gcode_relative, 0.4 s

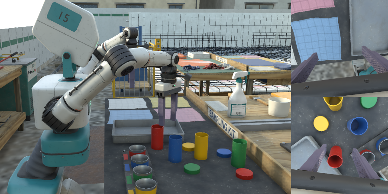R 474 -94 142, -1 0 -100, -71 -71 0, 75. L 348 292 228, 0 0 -100, 0 -100 0, 128. Base. Camera 232 -1326 558, 12 96 -24, 99 -12 0

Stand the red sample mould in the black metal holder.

T1 G91 G1 X-25.7 Y33.7 Z-8.0
